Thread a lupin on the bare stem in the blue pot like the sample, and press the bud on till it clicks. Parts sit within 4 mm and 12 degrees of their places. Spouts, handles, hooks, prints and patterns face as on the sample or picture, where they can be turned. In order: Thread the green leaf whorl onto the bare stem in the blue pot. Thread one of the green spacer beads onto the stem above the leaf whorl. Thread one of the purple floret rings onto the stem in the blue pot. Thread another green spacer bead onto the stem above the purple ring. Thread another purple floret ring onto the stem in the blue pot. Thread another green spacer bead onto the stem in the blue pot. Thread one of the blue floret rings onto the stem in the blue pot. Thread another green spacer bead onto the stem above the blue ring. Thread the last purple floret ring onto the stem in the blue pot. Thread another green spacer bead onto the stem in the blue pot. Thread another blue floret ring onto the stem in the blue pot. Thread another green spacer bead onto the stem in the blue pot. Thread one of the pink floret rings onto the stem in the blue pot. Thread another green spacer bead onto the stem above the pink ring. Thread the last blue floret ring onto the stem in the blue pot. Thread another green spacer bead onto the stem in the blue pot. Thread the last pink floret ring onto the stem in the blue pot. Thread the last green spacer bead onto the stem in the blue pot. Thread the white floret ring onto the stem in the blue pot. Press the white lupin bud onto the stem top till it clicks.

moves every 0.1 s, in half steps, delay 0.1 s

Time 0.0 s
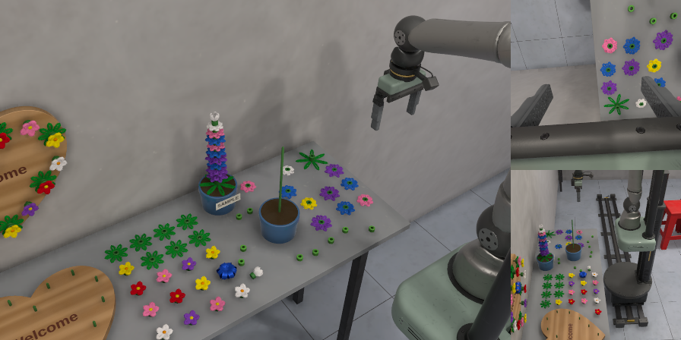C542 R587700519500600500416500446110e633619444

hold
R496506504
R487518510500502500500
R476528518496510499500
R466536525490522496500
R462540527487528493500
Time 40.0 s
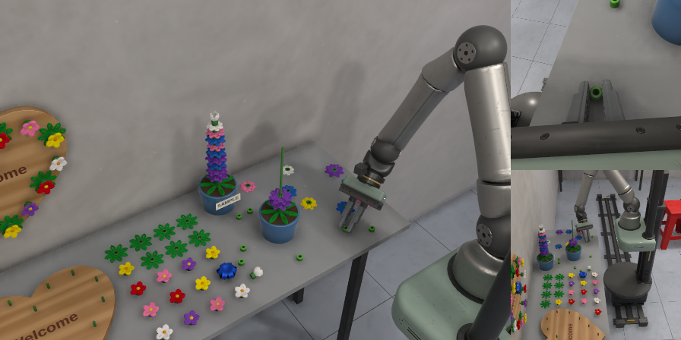C542 R560761484455571445422500563015e616637494

R486420500500504500500
R480406500500504500500
R475404500500504500500
R472404500500504500500
R467406501499504501500
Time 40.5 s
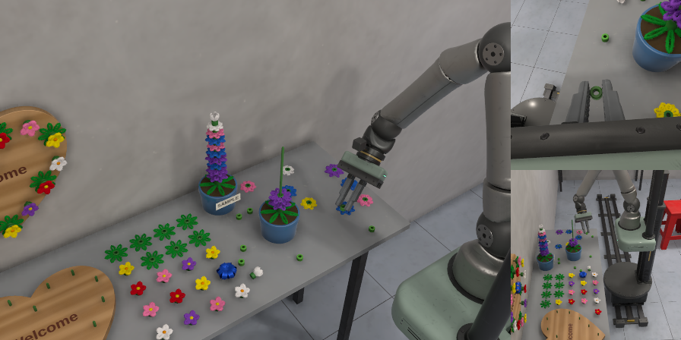C542 R555739484454571447424500565015e621626475

R465408501499506501500
R462408501500506500500
R456408501500506500500
R453412501499506501500
R448416501499504501500
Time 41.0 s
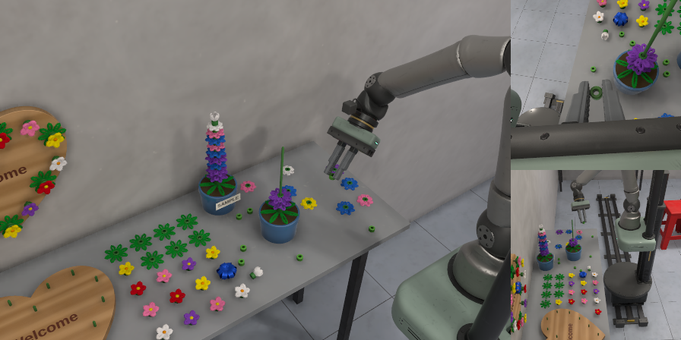C542 R545713485451571449428500569015e625621459

R442420501500504500500
R432428503500506500500
R426438503
R425460501499504501500
R431480501
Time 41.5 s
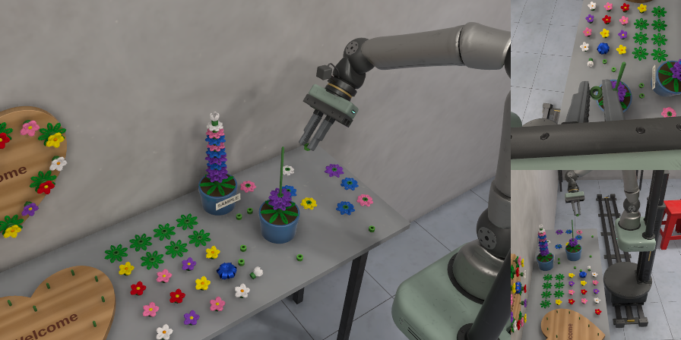C542 R528692485450571451431500572015e623622458

R451494501
R470502501
R487502501
hold
hold
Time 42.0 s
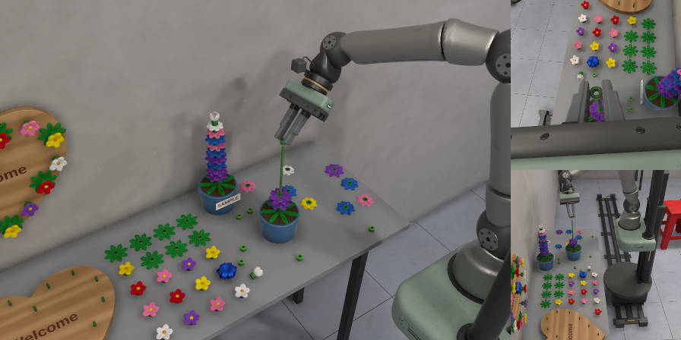C542 R516690485448571452432500573015e618624464

hold
R500508500
R501514499
R500518500
R500522500
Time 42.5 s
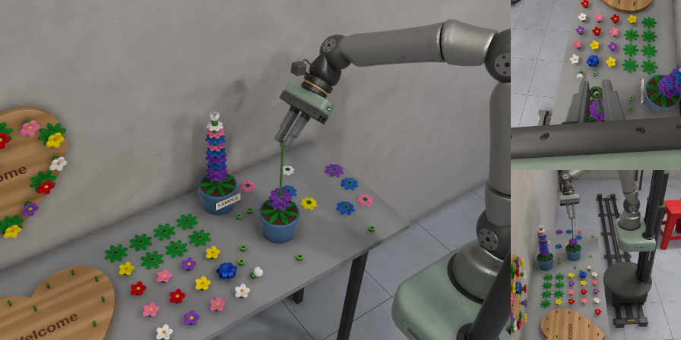C542 R516692485448571452432500573015e617624464

R500538500
R500554500
R499572501
R500586500
R501590501
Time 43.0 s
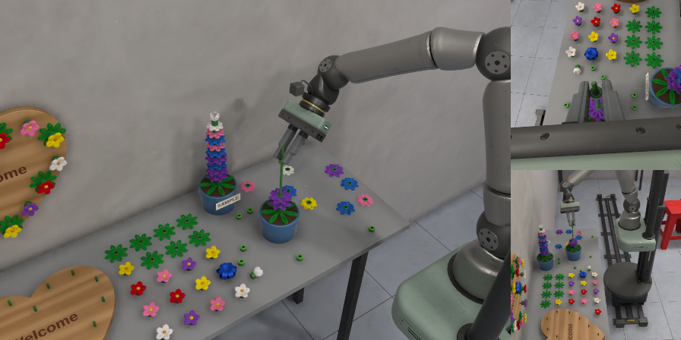C542 R516707485448571451432500573015e615625468

R501588501e483518542
R500578500e484520541
R500562500
R500542500
R501526501500500500511
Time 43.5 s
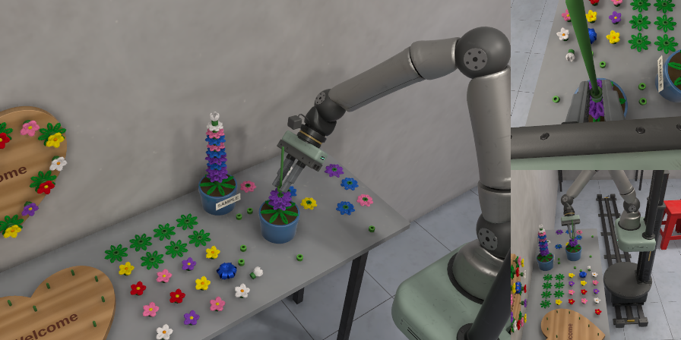C542 R516728485448571451432500573015e610631479

hold
R500502500
hold
R500500500
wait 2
R508494508500502500531
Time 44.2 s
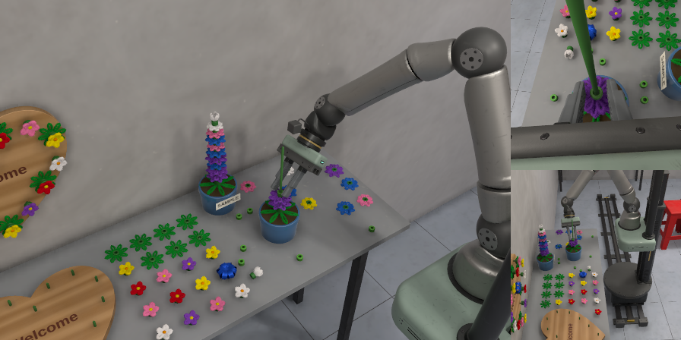C542 R516730485448571451432500573026e609632480

R516486521
R523484545500504500500
R525488565500506500500
R523508579500508500500
R518534583500508500500
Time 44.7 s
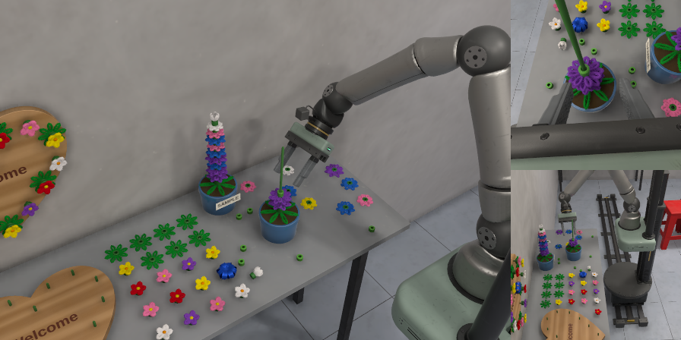C542 R521727497446571454435500576057e612631481

R511554579500510500500
R508566568500510500500
R504576558500510500500
R503580551501510499500
R501574535501508499500
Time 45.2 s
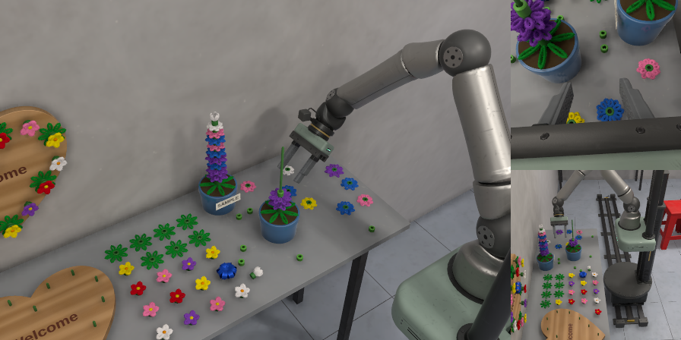C542 R524744516443571458442500581057e609641496

R501564521501506501500
R501546513501504501500
R500526506
R500510500
R500502500
